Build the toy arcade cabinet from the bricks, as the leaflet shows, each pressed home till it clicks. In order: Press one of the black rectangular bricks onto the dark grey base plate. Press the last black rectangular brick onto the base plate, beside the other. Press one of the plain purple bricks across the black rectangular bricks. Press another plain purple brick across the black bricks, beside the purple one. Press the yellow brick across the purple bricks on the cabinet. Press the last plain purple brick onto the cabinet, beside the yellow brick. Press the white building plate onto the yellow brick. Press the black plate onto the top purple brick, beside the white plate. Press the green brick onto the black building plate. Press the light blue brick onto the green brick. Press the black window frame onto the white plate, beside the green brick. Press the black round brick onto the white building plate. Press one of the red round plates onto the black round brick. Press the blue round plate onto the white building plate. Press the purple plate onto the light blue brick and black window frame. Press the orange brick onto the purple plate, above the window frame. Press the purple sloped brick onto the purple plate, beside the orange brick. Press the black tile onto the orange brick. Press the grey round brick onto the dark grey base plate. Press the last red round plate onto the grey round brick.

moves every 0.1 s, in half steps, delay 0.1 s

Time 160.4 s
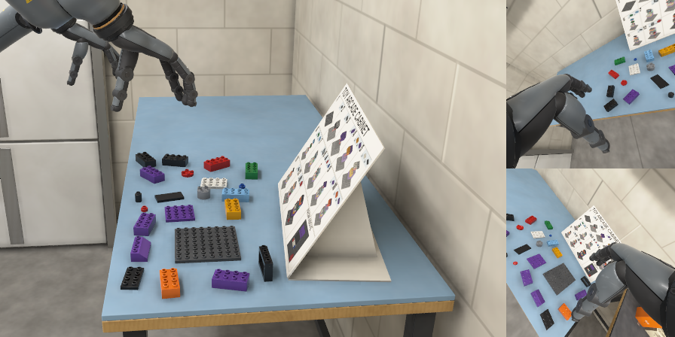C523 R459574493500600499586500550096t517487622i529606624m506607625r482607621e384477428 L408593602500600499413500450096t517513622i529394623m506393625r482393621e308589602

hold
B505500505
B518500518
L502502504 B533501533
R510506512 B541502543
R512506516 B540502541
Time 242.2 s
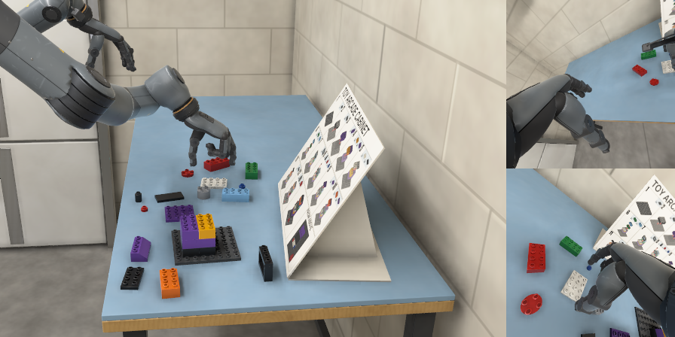C523 R479640585500600500600500495052t516500623i528593625m506544575r487540566e427575502 L411593626500600499421500439096t517513622i529394623m506393625r482393621e312589612

R500514506498516500500
R500508502498510500500
hold
hold
hold
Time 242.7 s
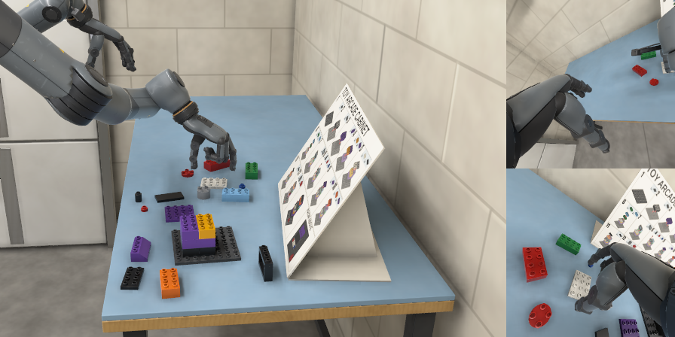C523 R479643586500600499599500484052t516500623i528593625m506544575r487540566e425575506 L411593626500600499421500439096t517513622i529394623m506393625r482393621e312589612

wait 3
Rt500498500i500502500
Rt500494500i500507500
Rt500490499i501510499
Rt501490499i501509499
hold
hold
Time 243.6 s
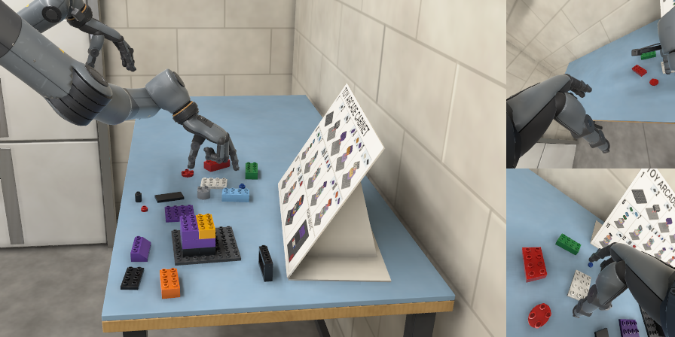C523 R479643586500600499599500484069t517488622i529605624m506544575r487540566e425575506 L411593626500600499421500439096t517513622i529394623m506393625r482393621e312589612

hold
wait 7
R502514500508498500500t499510502i499492502
R502526500516498502500t500511502i499486502
R502532498520500501500i499486500
R502532498520500499500t500505500i499494499
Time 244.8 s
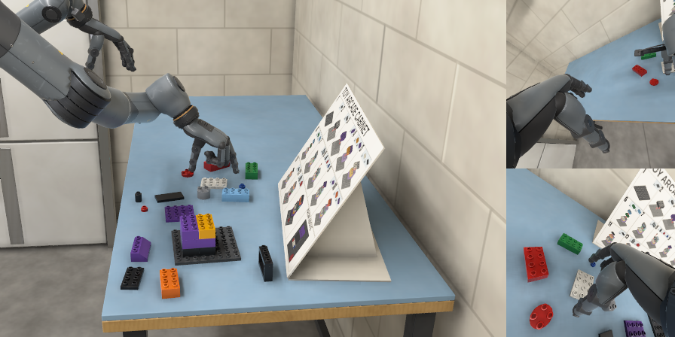C523 R480647587500600507599501485056t517497624i528594626m506544575r487540566e424577503 L411593626500600499421500439096t517513622i529394623m506393625r482393621e312589612

R500528498520500499500t500503500i500498499
R500522498518500501500t500503500
R500514498512500500500t500501500i500497500e502502486
R500508498t500508501i499490500m500500498r500500499
R500508498t500516500i499483499m500500497r500500497
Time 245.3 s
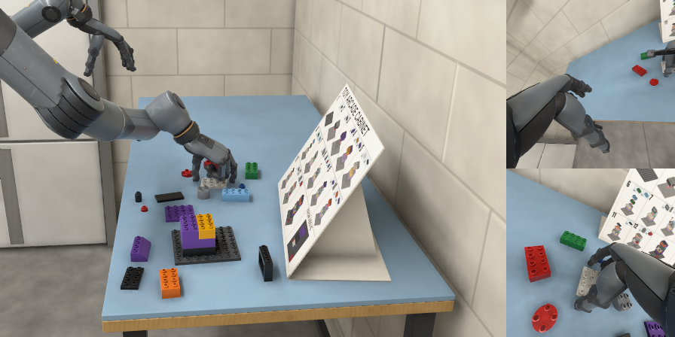C523 R480652587500598522599503486049t517501624i527589624m506544575r487540566e423579499 L411593626500600499421500439096t517513622i529394623m506393625r482393621e312589612

Rt500516500i499483499m500500497
Ri499490500m500500497r500500497
Rt500504500i500499497m500500497r500500497
Rt500501500i500501497m500500497
R500512498m500500497r500501498
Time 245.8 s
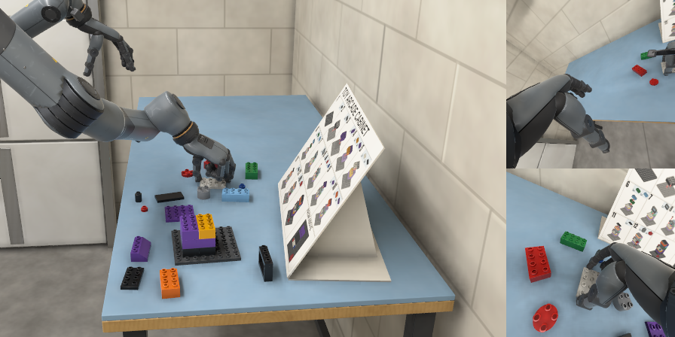C523 R480652587500598522599503486039t517507624i527580623m506544570r487540562e423579499 L411593626500600499421500439096t517513622i529394623m506393625r482393621e312589612

R500514500t500502500i500500498m500500499r500501500
R498516500m500500502r500500501
Rt500503500i500499498r500500502
Rt500503500r500500502
Rm500500501
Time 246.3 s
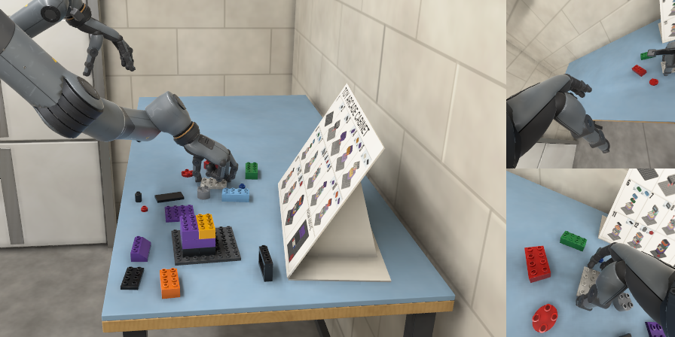C523 R480652587499597522599505486039t517506624i527580619m506544570r487541563e423579499 L411593626500600499421500439096t517513622i529394623m506393625r482393621e312589612

Rt500505500i500498499
Rt500506500
Rt500507500i500497499
R500514498t500504500i500500499
hold
Rm500500501
hold
Rt500505500i500499500
Rt500506500i500498499
Rt501507500i500497499m500500499
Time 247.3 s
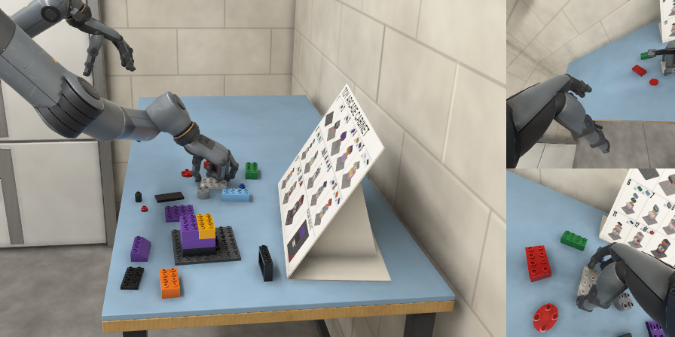C523 R480652587499597522599505486038t517506623i527579618m506544571r487541563e423579499 L410593626500600499421500439096t517513622i529394623m506393625r482393621e312589612

Ri500498499
Rt501508499i500498499
Rt501510499i500497499
Rt500511499i500496499r500500499
Rm500500499
Rt501513499i500495498
Rt501510500i500496499
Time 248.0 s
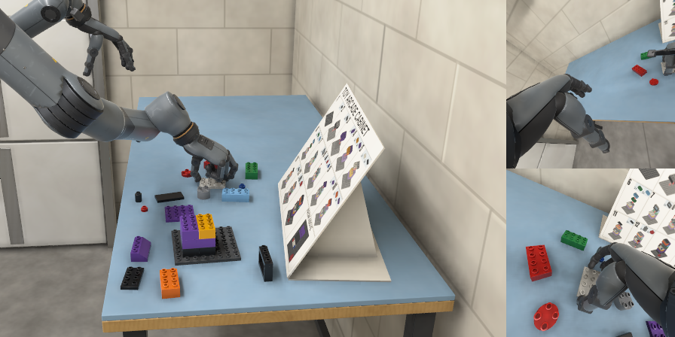C523 R479653587499597522599505486037t517507621i527577616m506544570r487541562e423579499 L410593626500600499421500439096t517513622i529394623m506393625r482393621e312589612

Rt500503500i500499500
R502510498t500499501i500501501m500500501
R502508498t500499503i500502503
R500506498
R498506498
Rt500499501
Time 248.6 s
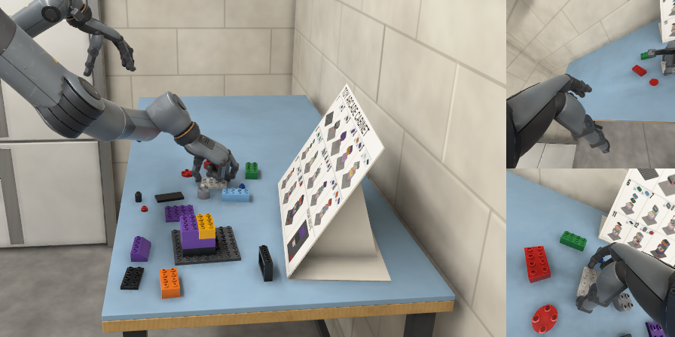C523 R480652587499598522599504486039t517506624i527579619m506544571r487541562e424579499 L411593626500600499421500439096t517513622i529394623m506393625r482393621e312589612

R498508498t499498500
hold
R498508500
hold
Rt498498499
Rt498497499
Rt499498498i501503496m500500504r500499505
R498510498t499502493i500501493
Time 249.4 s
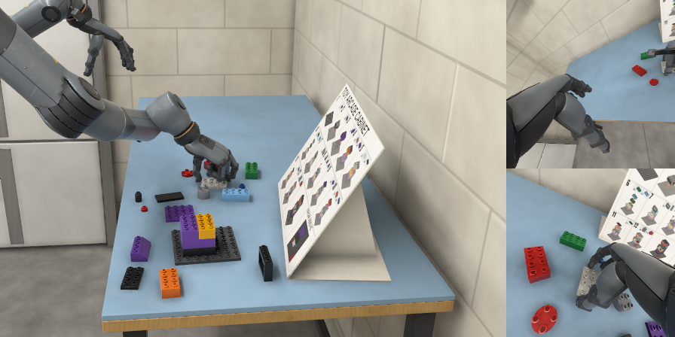C523 R480652587499598522599504485040t517505623i527580618m506544572r487541563e423579499 L411593626500600499421500439096t517513622i529394623m506393625r482393621e312589612

R498510498t500503493i500500493
R498508498t500504493i500497494
Rt500505493i500496496
Rt500505493i500496498
Rt500505494i500496500
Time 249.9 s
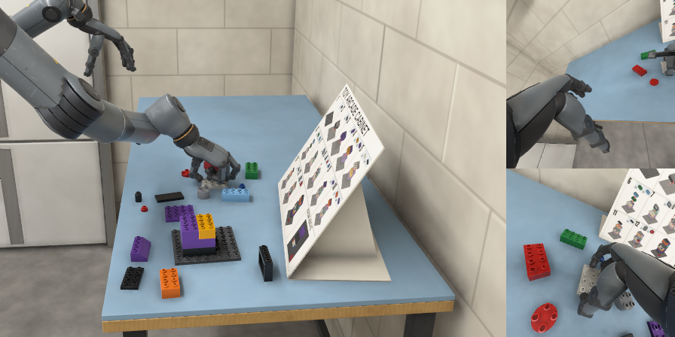C523 R480654587500598521599503486032t517512612i527576609m506544574r487540567e423579499 L411593626500600499421500439096t517513622i529394623m506393625r482393621e312589612

Rt500505496i499495500
Rt500499501i500495500
Ri500495500
Ri500495500
Ri499495500
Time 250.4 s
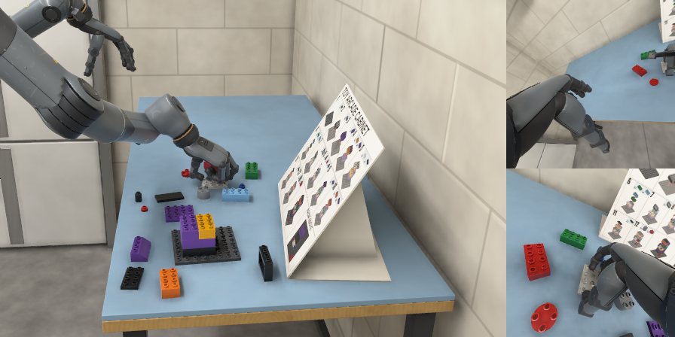C523 R480654587500598521599503486027t517513610i526569609m506544574r487540567e423579499 L411593626500600499421500439096t517513622i529394623m506393625r482393621e312589612

Ri499495500
Ri499495500
Ri499495500
Ri499495500
Ri499495500
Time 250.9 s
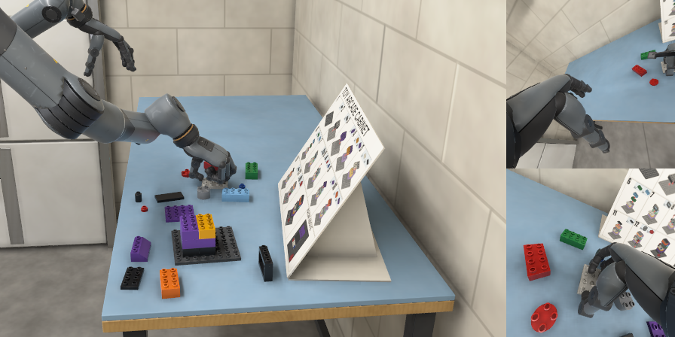C523 R480654587500598521599503486024t517512611i525561609m506544574r487540567e423579499 L411593626500600499421500439096t517513622i529394623m506393625r482393621e312589612

Ri499495500
Ri499495500
Ri499495500
Ri499494500
Rt501506499i500496498r500500499
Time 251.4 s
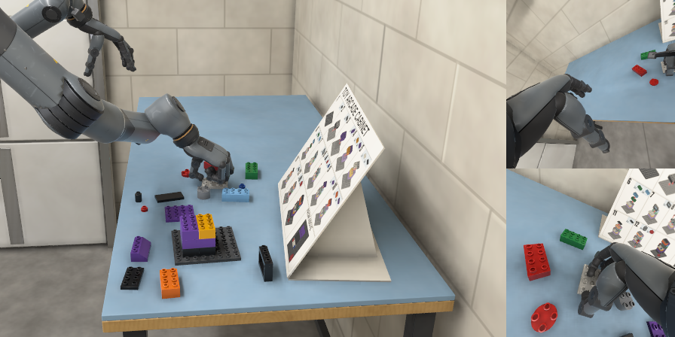C523 R480654587500598521599503486020t517512611i524553609m506544574r487540567e423579499 L411593626500600499421500439096t517513622i529394623m506393625r482393621e312589612

Rt501517495i499489491m500500498r500500497
Rt500503497i500499500m500500501r500501500
Rt499500498m500500501r500500501
Rt499502500
Rt500509499i501516501
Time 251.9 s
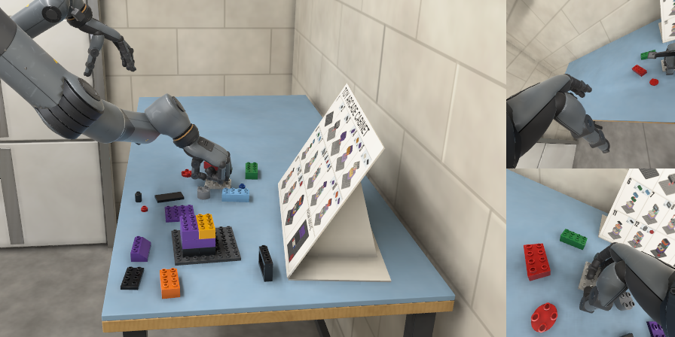C523 R480654587500598521599503486010t517520608i524550609m506544575r487540567e423579499 L411593626500600499421500439096t517513622i529394623m506393625r482393621e312589612

Rt500502500i502521500
R500498500t500495500i502520500
R500496500
R500496500
R500496500i500502500
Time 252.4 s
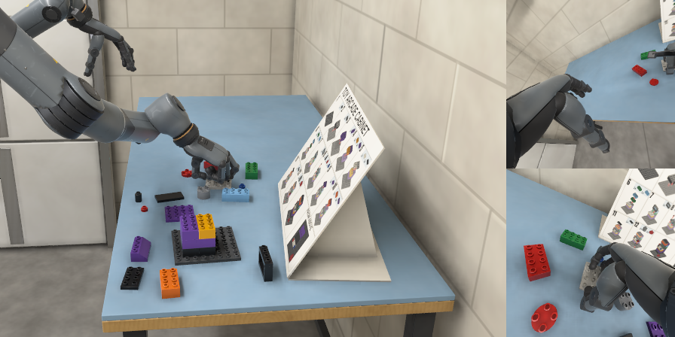C523 R480653587500598521599503486022t517520608i526573609m506544575r487540567e423579499 L411593626500600499421500439096t517513622i529394623m506393625r482393621e312589612

hold
hold
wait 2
R500482502488500500500t500495501i500505501
R498466504476500501500t500489508i501510508
R498460506472500501500t500486513i501515515
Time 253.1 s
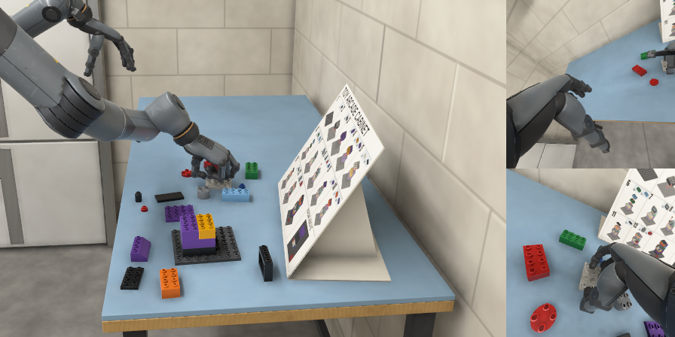C523 R480650587500599516599503485027t517517609i527577610m506544575r487540567e424578502 L411593626500600499421500439096t517513622i529394623m506393625r482393621e312589612

R500464504474500501500t500489513
R500472502484500500500
R500482500
Rt500499501
Rt500499500
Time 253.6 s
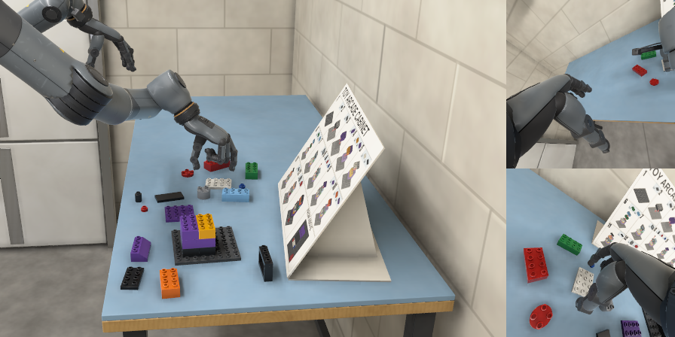C523 R480643587499600501599501485047t517504623i528590624m506544575r487540567e426575506 L411593626500600499421500439096t517513622i529394623m506393625r482393621e312589612

R500500500
hold
hold
hold
R508512496506498500500
